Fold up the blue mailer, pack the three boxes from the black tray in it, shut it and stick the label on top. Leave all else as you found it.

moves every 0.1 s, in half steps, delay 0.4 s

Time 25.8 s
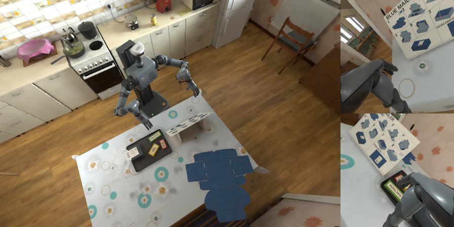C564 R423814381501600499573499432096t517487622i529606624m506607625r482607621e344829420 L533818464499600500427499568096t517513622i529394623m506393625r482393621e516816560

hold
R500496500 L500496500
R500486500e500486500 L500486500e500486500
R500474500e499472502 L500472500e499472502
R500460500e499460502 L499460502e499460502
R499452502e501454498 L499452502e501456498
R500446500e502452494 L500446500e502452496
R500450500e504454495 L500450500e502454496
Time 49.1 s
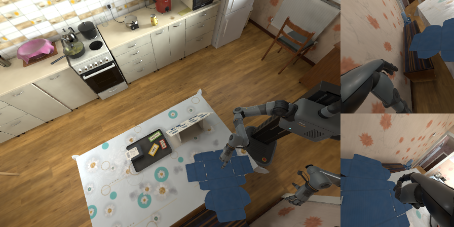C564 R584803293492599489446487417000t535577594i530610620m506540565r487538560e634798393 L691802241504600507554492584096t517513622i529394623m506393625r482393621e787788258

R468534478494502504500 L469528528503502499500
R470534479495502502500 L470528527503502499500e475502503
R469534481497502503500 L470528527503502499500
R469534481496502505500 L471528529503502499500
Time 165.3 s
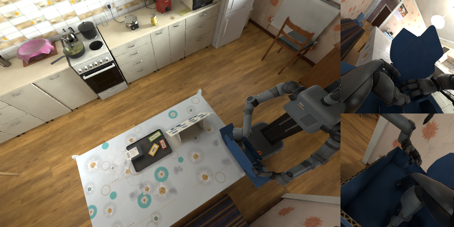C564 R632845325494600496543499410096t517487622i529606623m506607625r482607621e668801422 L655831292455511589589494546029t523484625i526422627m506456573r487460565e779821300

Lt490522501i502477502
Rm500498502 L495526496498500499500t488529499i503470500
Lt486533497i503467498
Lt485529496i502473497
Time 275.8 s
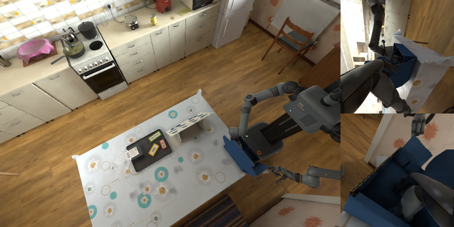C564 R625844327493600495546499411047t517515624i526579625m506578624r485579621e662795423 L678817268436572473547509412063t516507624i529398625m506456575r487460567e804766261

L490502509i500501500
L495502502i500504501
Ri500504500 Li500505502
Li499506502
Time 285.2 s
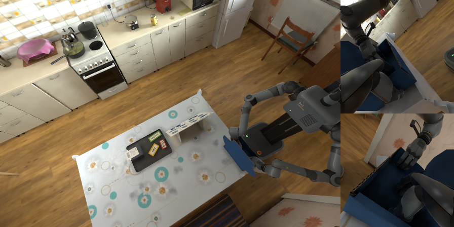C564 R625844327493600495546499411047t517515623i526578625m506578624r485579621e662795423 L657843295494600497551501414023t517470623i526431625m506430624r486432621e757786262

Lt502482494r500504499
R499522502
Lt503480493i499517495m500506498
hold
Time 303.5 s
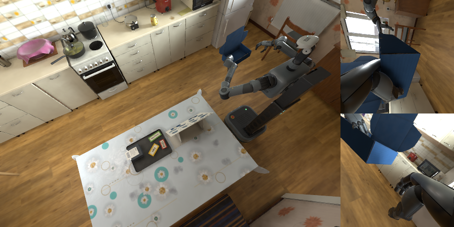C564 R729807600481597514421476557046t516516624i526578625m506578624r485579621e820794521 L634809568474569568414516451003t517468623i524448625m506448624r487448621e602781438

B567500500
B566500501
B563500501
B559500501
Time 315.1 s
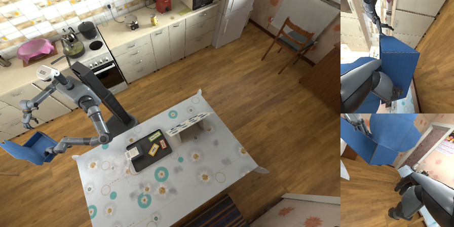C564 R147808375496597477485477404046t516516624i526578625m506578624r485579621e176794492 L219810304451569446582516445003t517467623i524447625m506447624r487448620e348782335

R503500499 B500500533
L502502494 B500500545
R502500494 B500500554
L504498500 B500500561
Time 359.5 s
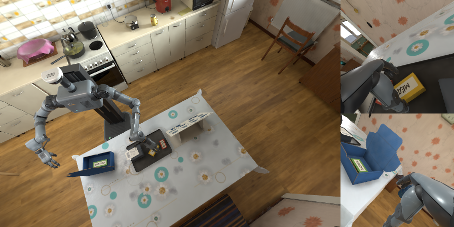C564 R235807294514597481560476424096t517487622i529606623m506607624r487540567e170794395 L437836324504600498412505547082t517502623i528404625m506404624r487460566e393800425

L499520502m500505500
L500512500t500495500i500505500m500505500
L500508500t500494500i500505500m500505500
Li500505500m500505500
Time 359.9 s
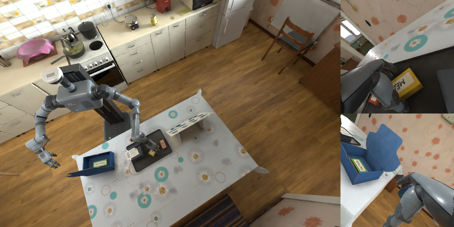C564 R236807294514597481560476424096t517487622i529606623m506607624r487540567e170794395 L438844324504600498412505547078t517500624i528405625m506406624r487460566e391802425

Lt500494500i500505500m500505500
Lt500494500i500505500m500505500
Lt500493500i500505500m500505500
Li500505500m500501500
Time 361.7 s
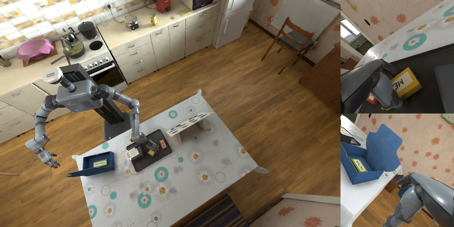C564 R235807294515597481560476424096t517487622i529606623m506607624r487540567e170794395 L437845324503600498412504547053t516491624i526422625m506421624r487460563e391802425

L499478502
L494454504499504497500
L480434511499508497500i499515497r500499498e516482524
L461424521501514498500
L448420527500520500500
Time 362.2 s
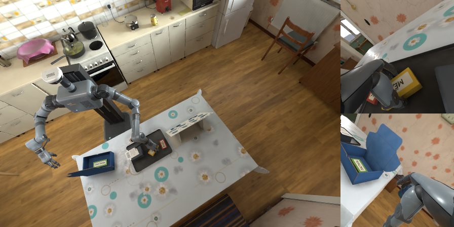C564 R235807294514597481560476424096t517487622i529606623m506607624r487540567e170794395 L437845324503600498412504547052t516491624i526422625m506422624r487459559e391802425

L439424527500522500500
L430434519502522501500
L419458502502520501500
L409478485501520503500
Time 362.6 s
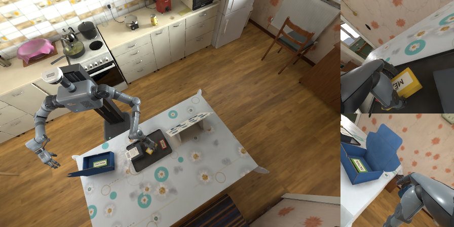C564 R236807294514597481560476424096t517487622i529606623m506607624r487540567e170794395 L433833326505600497415506552052t516491624i526422625m506422624r487458557e394799430

L404494472501518503500e496506479
L399500466500518500500e496508468
L398502463500518500500e492512462
L397502462501518503500e488514456
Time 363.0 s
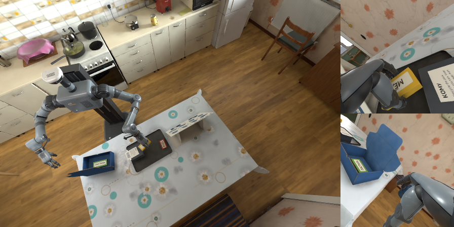C564 R236807294514597481560476424096t517487622i529606623m506607624r487540567e170794395 L421820330505600496423506564052t516491624i526422625m506422624r486458556e395798436

L398500463499516502500e484512455
L398502465500518500500e482512454
L399502466500518500500e480512449
L398502463499518502500e477512445
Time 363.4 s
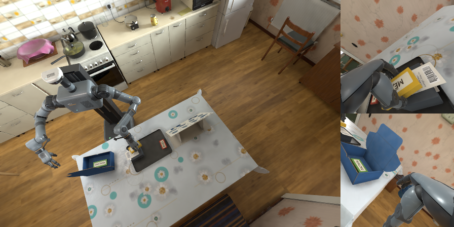C564 R236807294514597481560476424096t517487622i529606623m506607624r487540567e170794395 L397819323504600496434506575052t516491624i526422625m506422624r486458556e393800430

L398502463499518502500e475510445
L400502464500518500500
L399502466500518500500
L399502466499516502500
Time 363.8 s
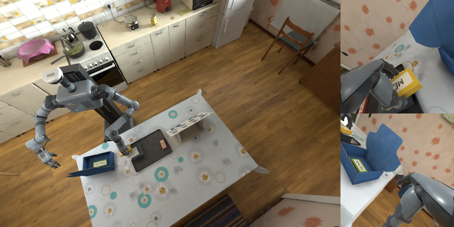C564 R236807294514597481560476424096t517487622i529606623m506607624r487540567e170794395 L375820316504600496444506583052t516491624i526422625m506422624r486458556e389803419

L400502464499516502500
L400502464499518502500
L400500464500518500500e460494445
L399502466500518500500e458492444
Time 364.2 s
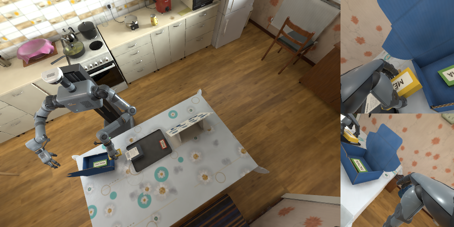C564 R236807294514597481560476424096t517487622i529606623m506607624r487540567e170794395 L352820308503600495456506590052t516491624i526422625m506422624r486458556e383805407

L405506468499516502500e457494452
L422522473499514502500
L449544482499510502500
L475562492
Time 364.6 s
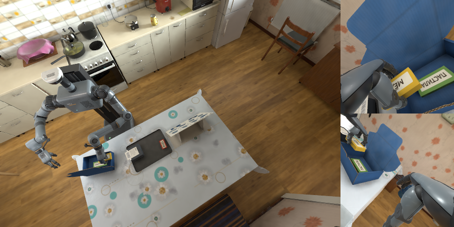C564 R236807294514597481560476424096t517487622i529606623m506607624r487540567e170794395 L331821300502600495468505594052t516491624i526422625m506422624r486458556e374805395

L493568497
L500562500
L502544501
L501528503
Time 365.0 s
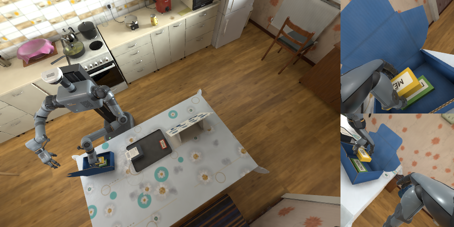C564 R235807294514597481560476424096t517487622i529606623m506607624r487540567e170794395 L315825295502600495477505597052t516491624i526422625m506422624r486458556e365805387

L499514502
L500506500
hold
hold
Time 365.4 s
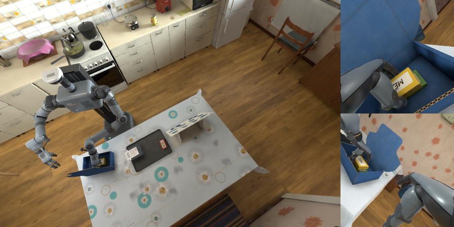C564 R236807294514597481560476424096t517487622i529606623m506607624r487540567e170794395 L313839294501600495478505597052t516491624i526422625m506422624r486458556e364808390

hold
hold
hold
hold
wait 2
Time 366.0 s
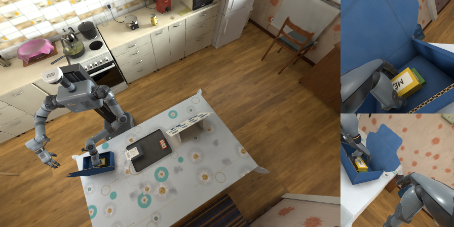C564 R235807294514597481560476424096t517487622i529606623m506607624r487540567e170794395 L312841294501600495478505597052t516491624i526422625m506422624r486458556e364808391

hold
hold
hold
hold
Lt504474496r500499500
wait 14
L500502500t502484499i499509499m500506499
Lt500497500i500502500m500501500
Lt500501500i500499500m500499500
Lt500501500i500498500m500498500
Lt500501500i500498500m500498500
Lt500502500i500498500m500498500
Lt501506500i501491500m500492500r500501503
Lt501508500i501489500m500489500r500502506
Lt500504500r500503507
Lr500502506
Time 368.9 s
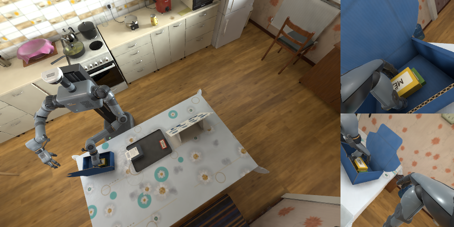C564 R235807294514597481560476424096t517487622i529606623m506607624r487540567e170794395 L313841294501600495478505597058t516493623i527420625m506419624r486457556e364808391

Lt500499500r500501504
Lt500499500r500500503
L500498500
hold
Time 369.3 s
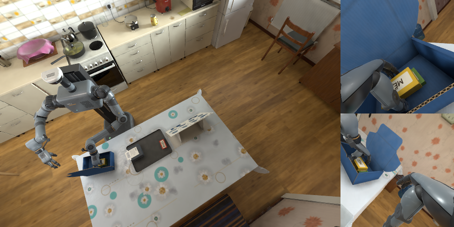C564 R235807294514597481560476424096t517487622i529606623m506607624r487540567e170794395 L312841294501600495478505597074t517500624i528409625m506409624r487460563e364808391

L500494500
L500482500
L502464501e508488490
L502440501
L509428504t500504500i500495500m500495500
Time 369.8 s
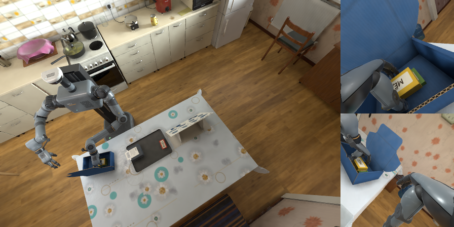C564 R235807294514597481560476424096t517487622i529606623m506607624r487540567e170794395 L312841294501600495478505597074t517499623i528409625m506408624r487460566e364808391

L530436512t500510500i501489500m500490500
L555452518501498498500t500513498i501487498m500486500
L582470527
L599484533500496500500i500497499e560496550
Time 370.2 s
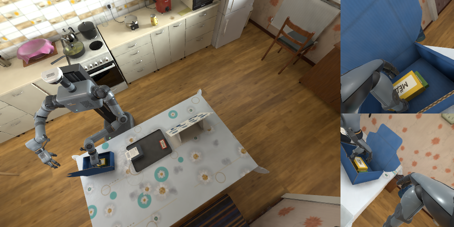C564 R236807294514597481560476424096t517487622i529606623m506607624r487540567e170794395 L313833294501600495478506597074t517499623i528409625m506408624r487460566e365806389

L604490536500496500500e562494560
L604488536500496500500e556490559
L603488533500496500500
L603490533501496498500
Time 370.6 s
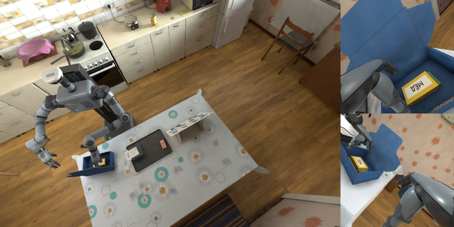C564 R235807294515597481560476424096t517487622i529606623m506607624r487540567e170794395 L324823298501600495477506597096t516511622i529398625m506394625r487460566e371805392

L602490535501496498500
L604488536502496501500
L602488535502496501500
L603490533501496498500
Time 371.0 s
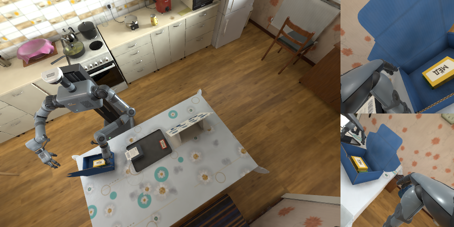C564 R236807294515597481560476424096t517487622i529606623m506607624r487540567e170794395 L347820305501600494474506596096t516513622i529394624m506393625r487460566e384803406

L605490534501496498500
L603492533500496500500e524472557
L605500534500496500500e521472556
L604508531500494500500
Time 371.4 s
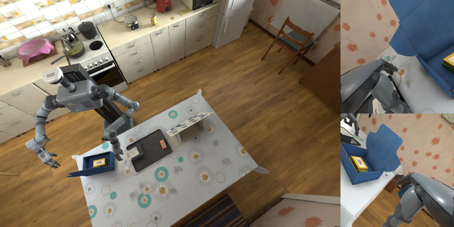C564 R236807294515597481560476424096t517487622i529606623m506607624r487540567e170794395 L366818312501600495471505596096t516513622i529394624m506393625r487460566e392800420

L602518531
L603524529501496498500
L601526528501494498500
L601526528
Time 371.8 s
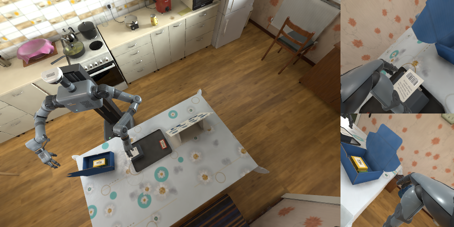C564 R236807294514597481560476424096t517487622i529606623m506607624r487540567e170794395 L392817320501600495468505595096t516513622i529394624m506393625r487460566e398794432

L603526529500496500500
L603528529500494500500
L604528527
L601526528499496497500
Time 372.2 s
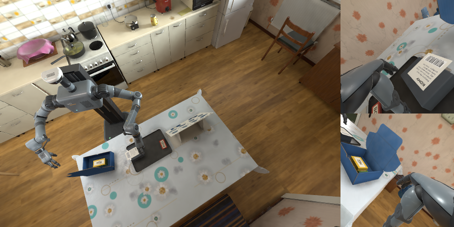C564 R236807294514597481560476424096t517487622i529606623m506607624r487540567e170794395 L415822326502600495465505593096t516513622i529394624m506393625r487460566e399791440

L599524527499496497500
L585520524500496500500
L560514516500496500500
L535510510
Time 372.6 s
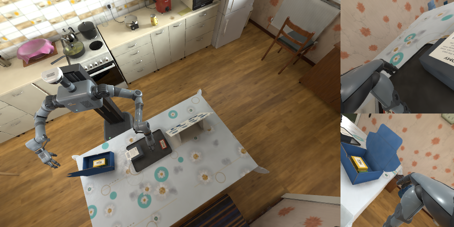C564 R236807294514597481560476424096t517487622i529606623m506607624r487540567e170794395 L437828332501600495462505592096t516513622i529394624m506393625r487460566e400789442

L515504506
hold
hold
hold
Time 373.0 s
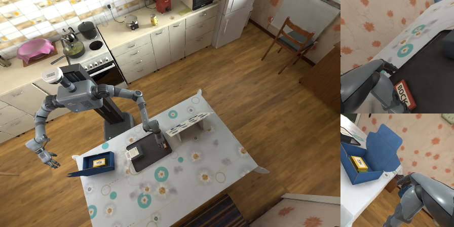C564 R236807294514597481560476424096t517487622i529606623m506607624r487540567e170794395 L455833336501600495460505591096t516513622i529394624m506393625r487460566e401787439

hold
hold
hold
hold
hold
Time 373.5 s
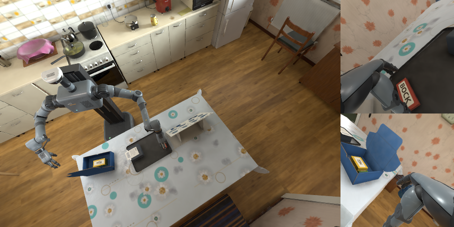C564 R236807294514597481560476424096t517487622i529606623m506607624r487540567e170794395 L457833337502600495459505591096t516513622i529394624m506393625r487460566e401787439

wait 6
L500508500
L500518500
L503530499
L503538499
L502540501
L502534501t500490502i500503501m500503500
L502526501t500488502i500505501m500505500
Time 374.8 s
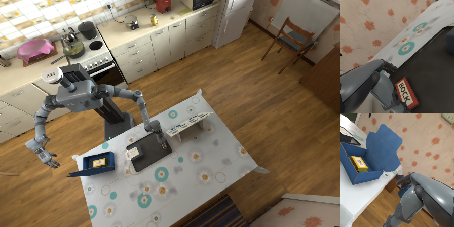C564 R235807294514597481560476424096t517487622i529606623m506607624r487540567e170794395 L457835337502600495459505591096t516513622i529394624m506393625r487460566e401788439

L500520500m500505500
L499512502t500498500i499506500m500505500
L499506502i500501500m500505500
Lt500497500i500502500m500501500
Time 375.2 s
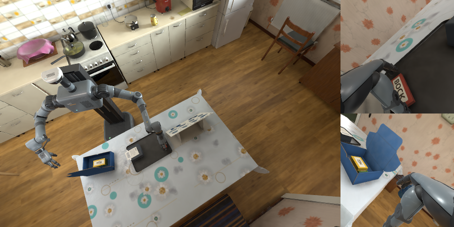C564 R236807294514597481560476424096t517487622i529606623m506607624r487540567e170794395 L457843337502600495459505591096t516511622i529395624m506394624r487460566e400790437

Lt501486502i500505502m500503501r500500499
L500502500t501477501i499510502m500508501r500500497
Lt501471500i499513502m500512500
Li499514502m500512500r500500497
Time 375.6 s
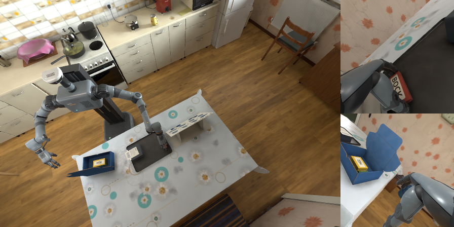C564 R235807294514597481560476424096t517487622i529606623m506607624r487540567e170794395 L457846337502600495459506591088t516504623i528400624m506400624r487460566e399791437

Lt502473500m500512500r500500497
Lr500500497
Lr500500497
hold
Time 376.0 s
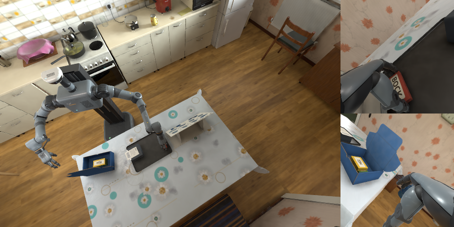C564 R235807294514597481560476424096t517487622i529606623m506607624r487540567e170794395 L457846337502600495459505591085t516501623i528400625m506400625r487460565e399791437

Lr500499497
hold
hold
Lr500499499
hold
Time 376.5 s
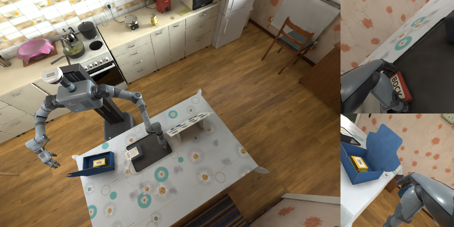C564 R235807294514597481560476424096t517487622i529606623m506607624r487540567e170794395 L457846337502600495459505591084t516501624i528400625m506400625r487460560e399791437

hold
L500494500
L498482499
L491464496500504500500
L477450493500508500500
L451446487501516498500
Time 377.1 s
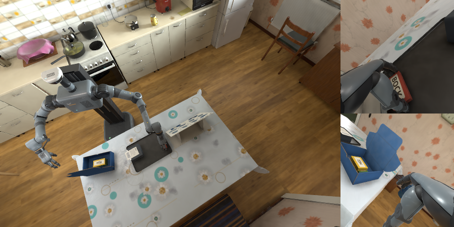C564 R235807294514597481560476424096t517487622i529606623m506607624r487540567e170794395 L457846337502600495459505591084t516501624i528400625m506400625r487458557e399791437

L426452481500524500500
L410456477500530500500
L405456474500532500500e509482510
L401456473500534500500
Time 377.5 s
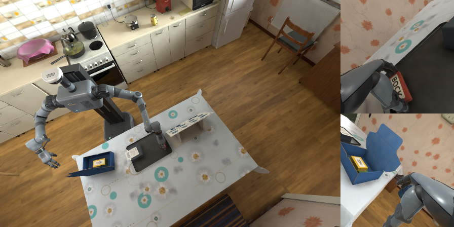C564 R236807294514597481560476424096t517487622i529606623m506607624r487540567e170794395 L455839337502600495462505592084t516501624i528400625m506400625r487458557e400789439

L401456473501534503500
L401460473501534503500
L399462472499534502500
L397472471499536502500
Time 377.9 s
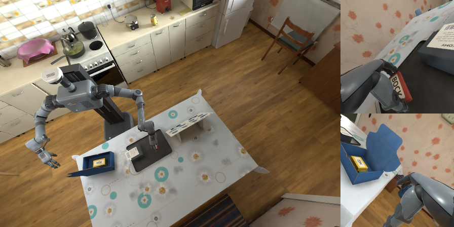C564 R236807294514597481560476424096t517487622i529606623m506607624r487540567e170794395 L437829332502600495481506598084t516501624i528400625m506400625r487458557e401786442

L398484469500536500500t504473499r500499499
L396496469502538501500
L397502467501538503500
L397504467499538502500
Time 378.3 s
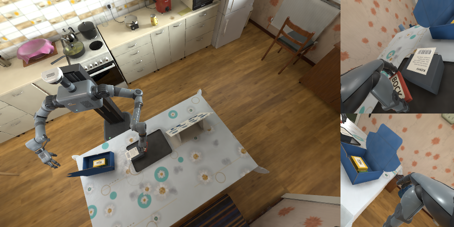C564 R236807294514597481560476424096t517487622i529606623m506607624r487540567e170794395 L415820326500600495507505600084t516501624i528400625m506400625r487458557e403784440

L397504467500538500500t501474500
L396502469500538500500
L396502469499536502500
L395504466499538502500
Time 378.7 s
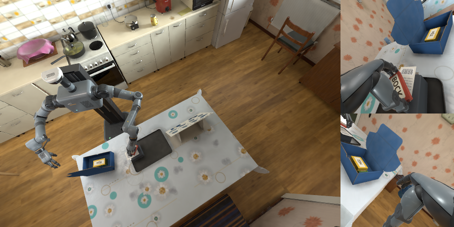C564 R236807294514597481560476424096t517487622i529606623m506607624r487540567e170794395 L393819320498600496534505594084t518501623i528400624m506400625r486457556e403785432

L397504467500538500500
L394502468500538500500
L397502467499536502500
L395504466499538502500
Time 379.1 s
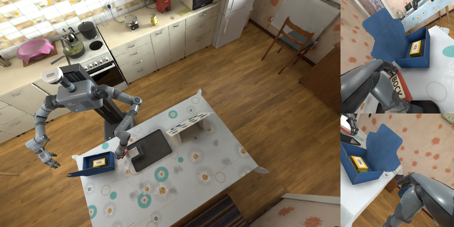C564 R236807294514597481560476424096t517487622i529606623m506607624r487540567e170794395 L370819313497600496560505580084t517501623i528400624m506400625r486457556e401788420

L396504469499538502500
L396502469500538500500
L399504468500536500500
L410514472500532500500
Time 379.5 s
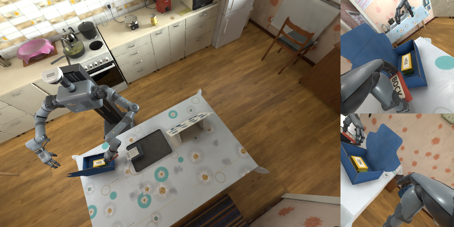C564 R236807294514597481560476424096t517487622i529606623m506607624r487540567e170794395 L347820306496600497580505560084t517501623i528400624m506400625r486457556e394790404

L428530480499526502500
L456546486497516501500
L481556494
L498550499
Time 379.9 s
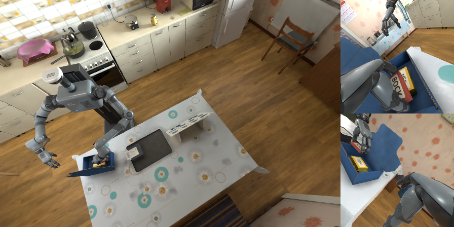C564 R236807294514597481560476424096t517487622i529606623m506607624r487540567e170794395 L327821300496600498593505538084t517501623i528400624m506400625r486457556e383790386

L500536500500500500500
L500518500
L500510500
hold
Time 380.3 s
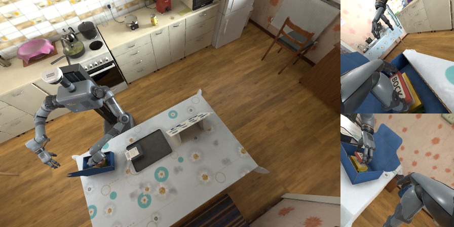C564 R235807294514597481560476424096t517487622i529606623m506607624r487540567e170794395 L313830296495600499597505522084t517501623i528400625m506400625r486457556e375791380

hold
hold
hold
hold
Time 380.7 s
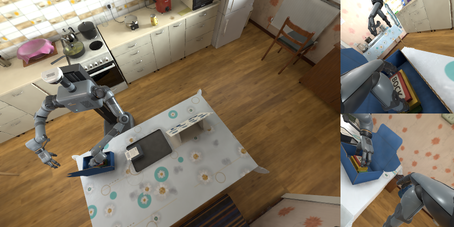C564 R236807294514597481560476424096t517487622i529606623m506607624r487540567e170794395 L313835296495600499597505522084t517501623i528400624m506400625r486457556e374793381

hold
hold
hold
hold
hold
Lt501474500i499514502
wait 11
